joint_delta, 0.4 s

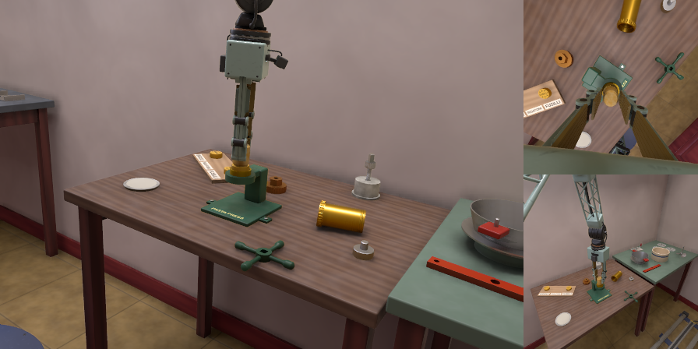R joints 57 47 110 0 24 12, 422 -611 925, -1 2 -100, -93 -36 0, 45. Torso joints 238. Camera -471 -1132 1198, 84 44 -31, 48 -87 7

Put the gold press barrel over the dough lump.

R500495501500504500511
